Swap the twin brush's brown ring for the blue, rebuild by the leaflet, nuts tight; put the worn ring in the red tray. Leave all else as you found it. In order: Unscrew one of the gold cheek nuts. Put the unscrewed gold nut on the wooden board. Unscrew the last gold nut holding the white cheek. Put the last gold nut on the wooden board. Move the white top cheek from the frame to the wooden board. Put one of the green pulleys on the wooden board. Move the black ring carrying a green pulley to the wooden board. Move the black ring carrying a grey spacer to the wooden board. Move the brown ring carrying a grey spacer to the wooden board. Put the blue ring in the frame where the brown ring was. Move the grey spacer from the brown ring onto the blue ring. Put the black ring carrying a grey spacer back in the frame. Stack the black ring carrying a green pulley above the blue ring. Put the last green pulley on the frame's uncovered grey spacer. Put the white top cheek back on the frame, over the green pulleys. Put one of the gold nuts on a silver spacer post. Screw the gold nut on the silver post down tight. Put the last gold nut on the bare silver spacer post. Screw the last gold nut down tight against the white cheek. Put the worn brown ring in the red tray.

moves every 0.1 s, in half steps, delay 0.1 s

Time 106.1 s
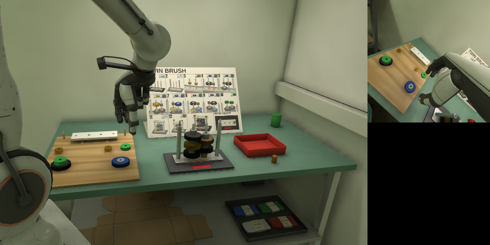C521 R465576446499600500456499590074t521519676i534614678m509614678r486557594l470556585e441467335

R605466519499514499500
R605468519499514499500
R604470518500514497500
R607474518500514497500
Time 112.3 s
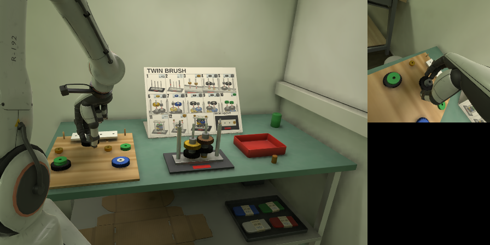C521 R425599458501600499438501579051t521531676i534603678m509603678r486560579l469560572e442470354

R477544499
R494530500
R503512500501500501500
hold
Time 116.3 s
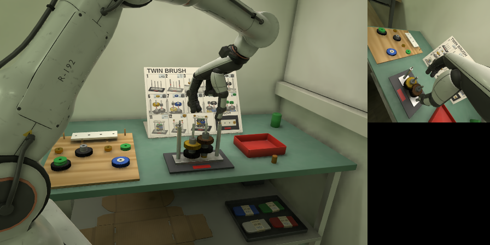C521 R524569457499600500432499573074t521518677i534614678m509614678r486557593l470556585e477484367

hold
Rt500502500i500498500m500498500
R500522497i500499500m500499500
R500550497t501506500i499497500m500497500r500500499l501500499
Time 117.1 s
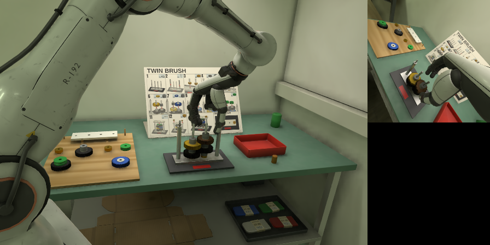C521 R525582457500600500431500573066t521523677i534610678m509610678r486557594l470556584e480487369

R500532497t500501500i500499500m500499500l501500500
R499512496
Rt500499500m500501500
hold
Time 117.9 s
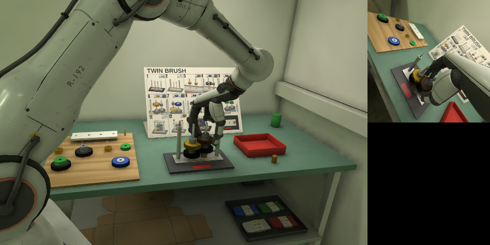C521 R525591457500600500431500573055t521527677i534604678m509604678r486557594l470556584e481489370

Rt501507499i499498499m500498499r500500496l500500497
Rt501513498i499496499m500496498l501500496
Rt501513498i499494499r500500496
R500496497t501513498i499492499m500493498r500500496l501501496
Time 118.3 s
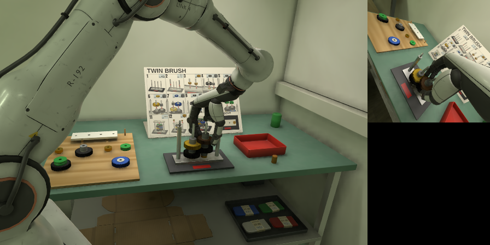C521 R524591457500600500431500573051t522531677i534603678m509603678r486557590l470556581e481489371

R500480497m500492498r500500496
R500456497t500513498r500501496l500501497
R499442499r500501496l500501497
R499438499
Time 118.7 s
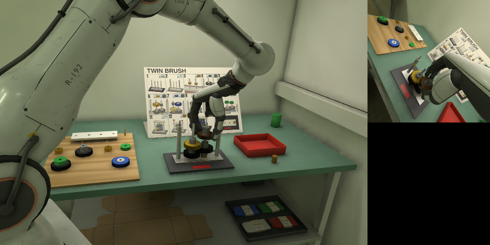C521 R525585457500600500431500573050t521531677i533602678m509602678r486557586l470557577e480487370

R499438499r500501496l500501497
R499436499
R486438494r500501497l500501497
R469434490r499502498l500501498
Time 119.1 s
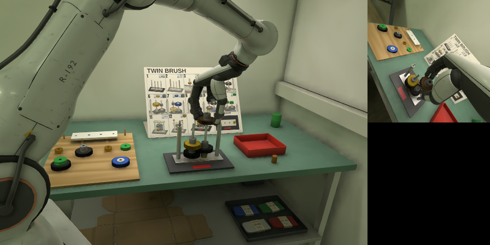C521 R524572457500600500431500573050t521531677i533602678m509602678r486558582l469558574e478485367

R440454482500502500500
R414478476
R400500473499502501500i500493499r500502499
R400512473499502501500
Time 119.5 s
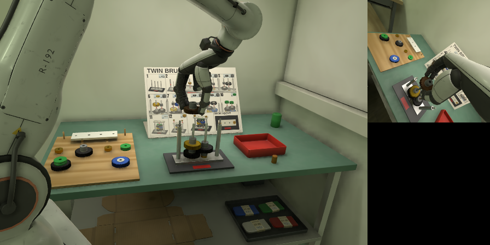C521 R510564453501600501432500574050t521531677i533602678m509602678r486560580l469559572e468477360

R400524473499502501500
R403528473
R402532471500502503500
R406532473501502501500
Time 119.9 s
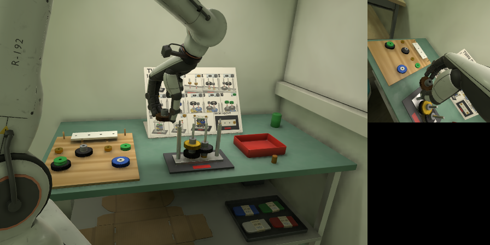C521 R488570448501600500434501575050t521531677i534601678m509602678r486561579l469559572e455471351

R407536474
R406538473501502501500
R406542473
R407542474500502503500
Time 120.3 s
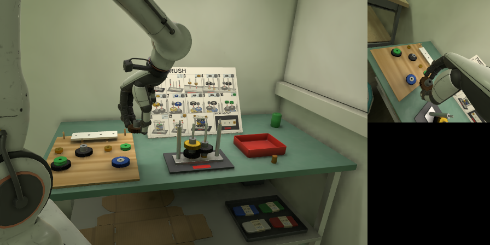C521 R467578442501600500435501576050t521531677i534601678m509602678r486561579l469559572e446468342

R410546474
R413550474501502501500
R417558476
R426564479501502501500
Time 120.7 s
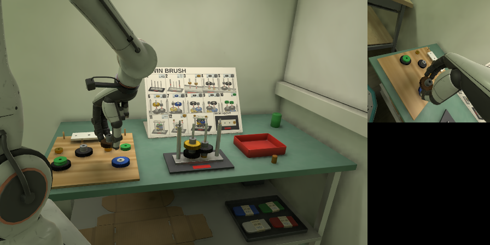C521 R448589437501600499436501577050t521531677i534601678m509602678r486561579l469559572e441467336

R447572484
R471572489
R487558495t502514498m499494499
R500536500
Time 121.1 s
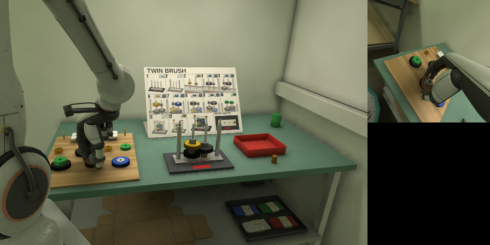C521 R437605434501600499437502577050t521531677i534601678m509602678r486561579l469559572e442468340

R503518500
hold
hold
R501500499t500508498i499496499m500496499
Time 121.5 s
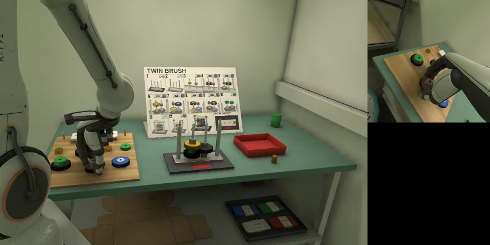C521 R437608434500600500437500577050t522531677i534601678m508602678r486561579l469559572e443468344

Rt500501500i500499500m500499500
Rt500499500i500501500m500501500
Rt500499500i500502500m500502500
Rt500498500i500502500m500502500
Rt500497500i500503500m500503500
Rt500492500i500507500m500507500r500498503l501498503
Rt500491500i499509500r500499505l500498505
R501496499t500495500i499505500m500502500r500498504
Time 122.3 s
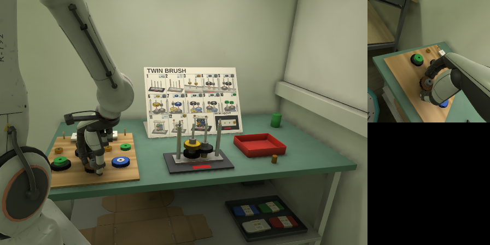C521 R437608434500600500437500577058t522527677i534606678m508607678r486561580l469559573e443468344

R501476499t500494500i499507500m501505500r500498509l501498507
R503454500t500497500i500504500r500498507
R518440508i500502500r500499506l501499506
R538440517m500501500r500500503
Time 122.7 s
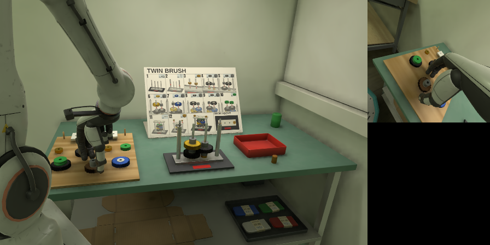C521 R438603434500600500437500577074t522519677i533615678m509613678r486557590l470556581e442468340

R565464532r500500503
R583496542l501500501
R571530535
R543546520
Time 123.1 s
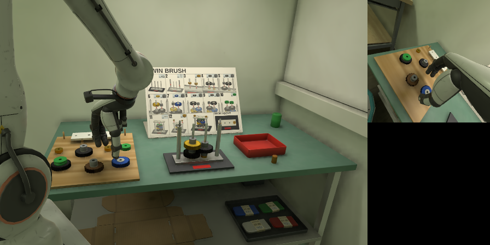C521 R450596441500600500437500577075t522518677i533615678m509615678r486557593l470556584e444468343

R518534508
hold
hold
hold
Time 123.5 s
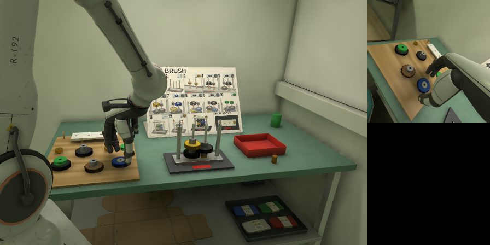C521 R456602444500600499437500577075t522518677i533614678m509615678r486557594l470555584e448470351

R500512497501500499500t500503500i500497500m500497500
R500524497t500502500i500499500m500499500
R499524499t500507500i500497500m500497500r500500498l500500499
R500516500t500504500i500497500m500497500r500499500l500500501
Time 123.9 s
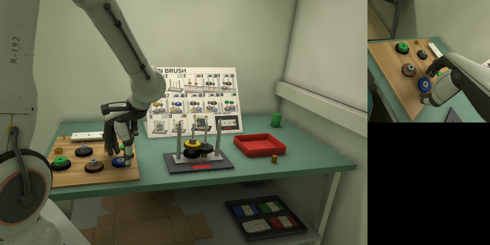C521 R456605444500600500437500577071t522520677i533613678m509613678r486557594l470555584e449470353

Rt500504500r500500499l500500499
Rt499500500m500498500r500500501l500500501
R501498499
Rt500499500
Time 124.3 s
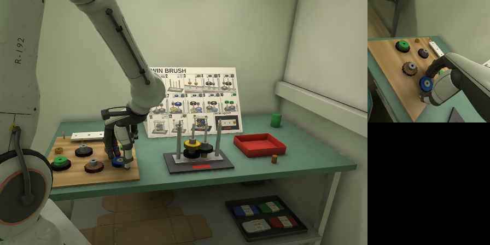C521 R456607444500600500437500577064t521524677i533610678m509610678r486557593l470555584e450471354

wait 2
Rt500506500i500494500m500494500
R500500497t500511500i500489500m500489500
Rt500512500i500488500m500489500
Rt500503499i500499499m500499499l500500499
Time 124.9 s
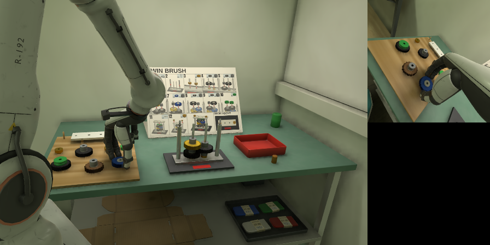C521 R456608444500600500437500577052t521529677i533603678m509603678r486557594l470555585e450471354

Rt500508498i500499499m500498498r500500496l501501497
Rt501514497i499497499m500496498l501501496
Rt501513498r500500496l501501496
R500494500t501513498i499493499m500493498r500500496l501501496
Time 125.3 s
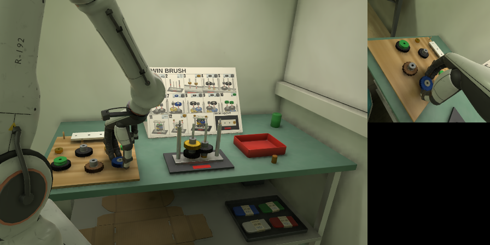C521 R456608444500600500437500577051t522531676i534604678m509604678r486557590l470556581e450471354

R501486499i499492499m500492498r500500496
R504458499r500501496l500501497
R513428499r499501496l500500497
R530412502
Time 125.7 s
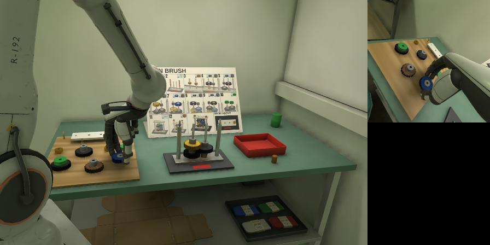C521 R456602444500600500437500577050t522531676i533603678m509603678r486558585l470558577e449470352

R548414507r499501496l500501497
R563420512499498501500
R576430514
R584438514497498500500t500513498r500502498l500501498
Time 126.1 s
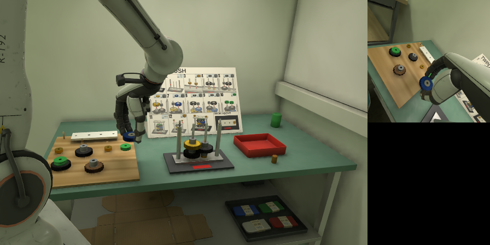C521 R467584446500600501436499577050t522531676i533603678m509603678r486558581l469559574e447469345

R587444514497498500500
R589450516499496499500
R591452516
R594456516499498499500
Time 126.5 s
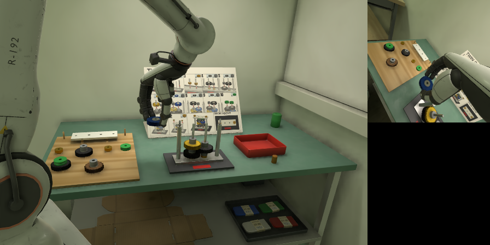C521 R486572450500600501434499575051t522531677i533602678m509603677r486560580l469559572e453470350

R594460516
R597464516499498499500
R597472516500496500500
R596488517
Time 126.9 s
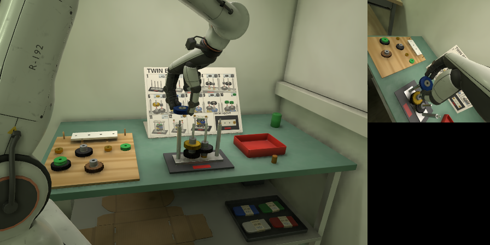C521 R507563454500600501433500574051t521530677i533602678m509602677r486560580l469559572e463475357

R589510516499498499500
R565534511
R538552506
R514542500
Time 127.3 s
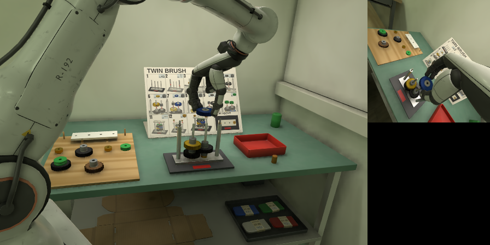C521 R524568457499600500432500573051t521530677i533602678m509602677r486560580l469559572e476483366

R503520500
R499504499
hold
hold
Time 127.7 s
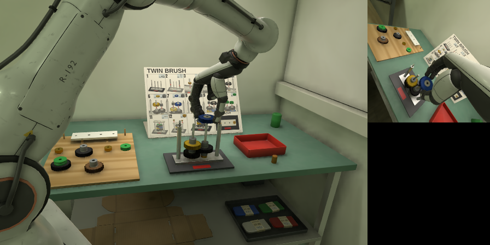C521 R525572457500600500432500573051t521530677i533602678m509602677r486560580l469559572e478485367

R500500497
R499502499
R499504499
R499506499
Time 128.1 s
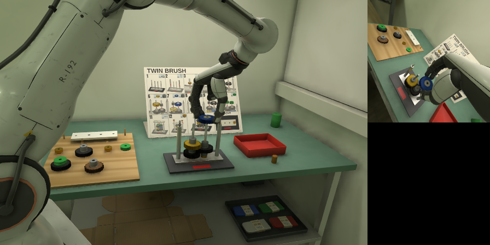C521 R525573457500600500432500573051t521530677i533602678m509602677r486560580l469559572e478485367

R500508497
R500508497
R500508497
hold
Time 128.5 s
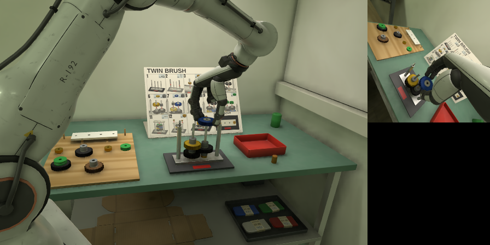C521 R525575457500600500432500573050t521531677i533602678m509603678r486560580l469559572e478485368

hold
R499498499
hold
R499502499
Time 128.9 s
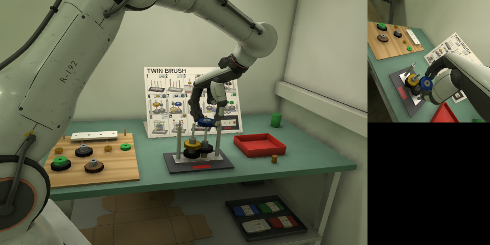C521 R525575457501600500432500573050t521530677i533602678m509602677r486560580l469559572e478485368

R500520497
R500540497
R500550497
R499550499
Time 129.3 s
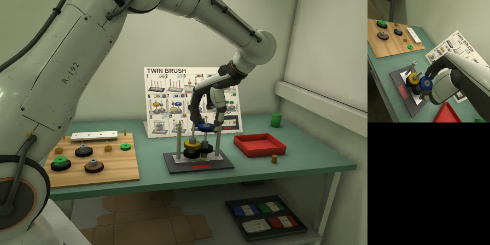C521 R525581457500600500432500573050t521531677i533602678m509603678r486560580l469559572e479486368

R499546499
R500540497
R500522497
hold
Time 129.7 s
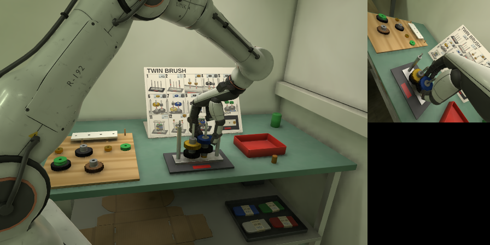C521 R525591457500600500432500573050t521531677i533602678m509602677r486560580l469559572e481488370

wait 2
Rt500507499i500497499m500497499
R500498497t499500500i500499500m500499500
Rt500499500i500501500m500501500
Rt500498500i500502500m500502500
Rt500498500i500502500m500502500
Rt500497500i500503500m500503500
Rt500493500i500506500m500506500r500500504l501497503
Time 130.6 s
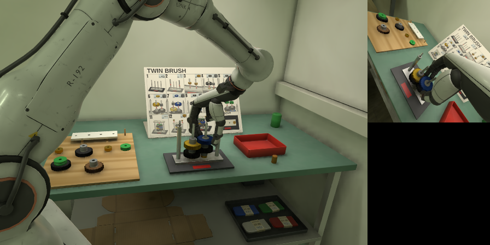C521 R525591457500600500432500573056t521528677i534605678m509605678r486560580l469559572e481488370

R499496499t500502500i500499500m500499500r500497513l501496510
R499474499t500506500i500493500m500492500r500497513l501497512
R499442499t500512500i500488500m500488500
R499418499t500504500i500499500m500499500l501500503
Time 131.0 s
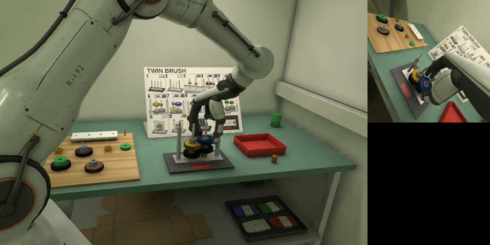C521 R525587457501600500432500573052t521529677i534603678m509603678r486557592l469555583e481488370

R497412497i500499500m500499500r500500501
R483420494t500502500i500497500m500498500
R462438489t500504499i500495499r500500499
R434466482t500501500i500499500m500499500r500501500
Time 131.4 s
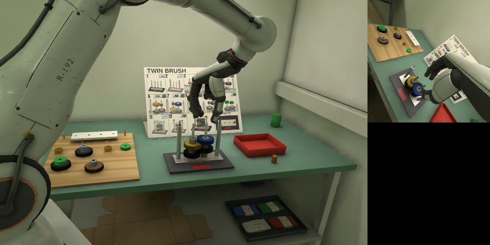C521 R522570457501600501432500573044t521534677i534598678m509599678r486557594l470555584e476483366

R410488474499502501500t500502500i500499500m500499500r500501500
R396506471t501506499i500497500m500497499r500500498l500500498
R396516471501502501500t501500500i499500500m499500500r500499500l500500501
R398524470501502501500t500499500i500501500m500500501r500500501l500500501
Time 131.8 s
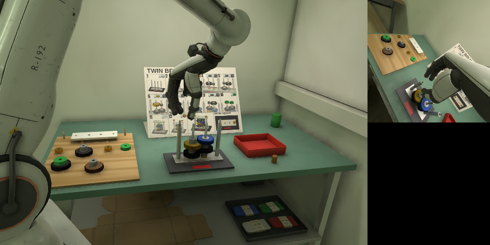C521 R503569452501600500433501574036t522538676i534596678m509596677r486557592l470555583e464475358

R398528470i500501500m500501501
R399530471499502501500
R402530471
R399532471500502503500
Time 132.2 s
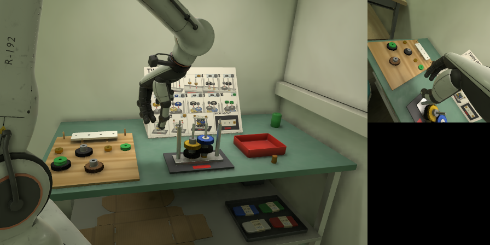C521 R481575446501600500434501575040t522536676i534597678m509597678r486557594l470555585e452470348

R402534471501502501500
R402536471501502501500
R400538473
R403540473501502501500
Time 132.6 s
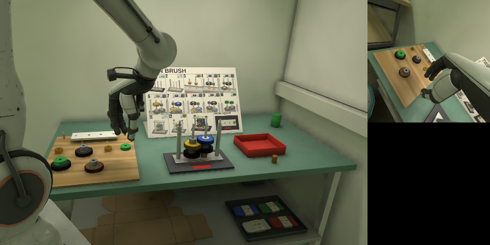C521 R459583440501600500436501576040t522536676i534597678m509597678r486557594l470555585e443468339

R406544473
R420550476
R441556484503502503500
R468542489
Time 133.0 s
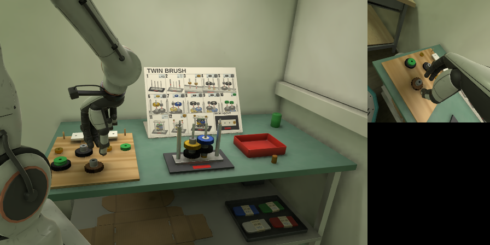C521 R440594435502600500436501577040t522536676i534597678m509597678r486557594l470555585e440467334

R489518494
hold
hold
hold
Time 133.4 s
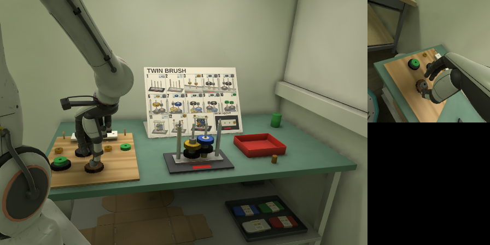C521 R437598434501600501437500578040t522536676i534597678m509597678r486557594l470555585e440467335

hold
hold
R501498501
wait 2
R501512499t500501500m500498499
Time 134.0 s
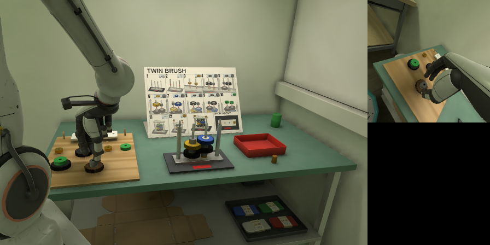C521 R437598434500600501437500578040t522536676i534597678m509597678r486557594l470555585e440467335

R501524499499500501500t500505500i500496500m500495499
R500526497m500495500
R501518499t500504500i500496500
R500508497t500503500i500499500m500499500r500500499l500500499
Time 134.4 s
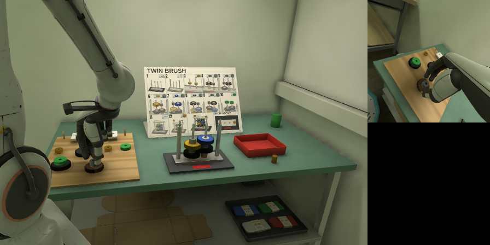C521 R437602434500600500437500578032t522539676i534594678m509593678r486557594l470555585e441467339

Rt499500500i500499500r500499500
Rt500502499i500499499m500498499r500500499
Rt500507498i500496499m500496499r500500496l501501497
R501500499t500501500i500500501m500500501r499500500l501500500
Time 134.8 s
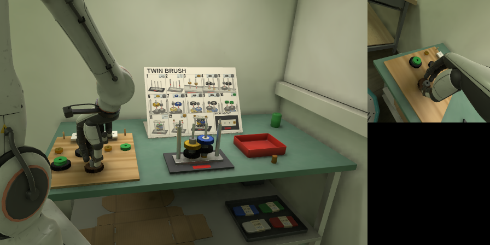C521 R437603434500600500437500578029t521541676i534592678m509592677r486557594l469555584e442468340

Ri500501501m500500501r500500501
R501500499t500502502i500496501m500495501
R500500500t500509501i500489500m500489500l500500501
Rt500501499i500498499m500498499
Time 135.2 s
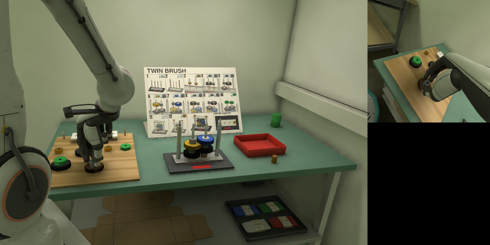C521 R437604434500600500437500578025t521543676i534591678m509589678r486557593l470555584e442468340

Rt500506498i499496499m500497498r500500498l500500498
Rt501511496i499496498m500497497r500500496l501500496
Rm500495499r500500496l501501496
R500494497m500495499r500500496l501501496
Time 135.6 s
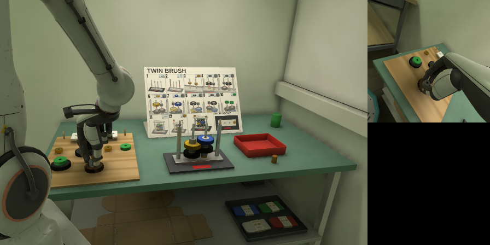C521 R437604434500600500437500578016t521548676i533586678m509585677r486557592l470555582e442468340

R504482499r500500496l501501496
R520454503i499495498r500500496
R541432508r500501496l500501497
R565428513r499501496l500501497
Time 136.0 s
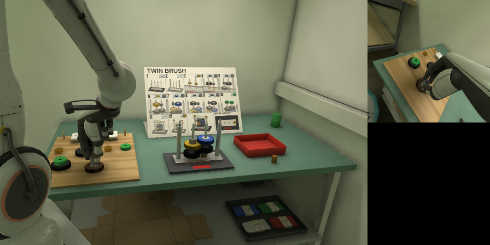C521 R439599435500600500437500578015t522548676i534585678m509584678r486557586l470557578e441467337

R584438520
R598446526i499495499r499501497l500501497
R601452526
R604454526
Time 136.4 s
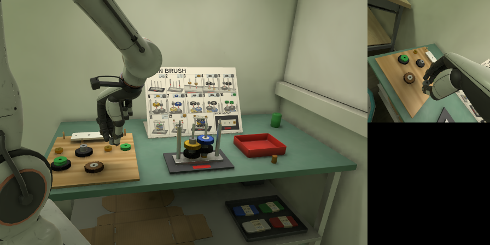C521 R455585439499600501437499578015t522548676i534585678m509584678r486558582l470558574e442467337

R602456525r500502498l500501499
R604458526
R602460525
R602462525r500502499
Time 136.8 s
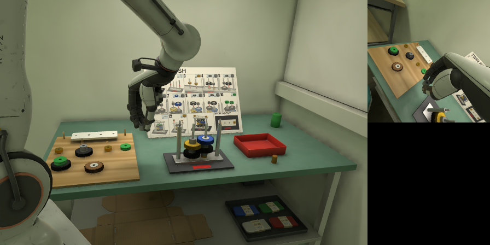C521 R477575445499600501437499578015t522548676i534585678m509584678r486560580l469559573e449469345

R604464526
R604468526
R607472526500500497500
R605482525
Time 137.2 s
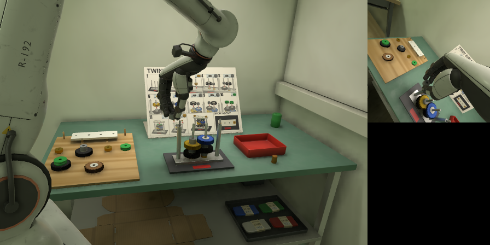C521 R500568451499600500437499577015t522548676i534585678m509584678r486561579l469559572e460473355

R605496525
R581520520
R556538513
R525534504500500497500
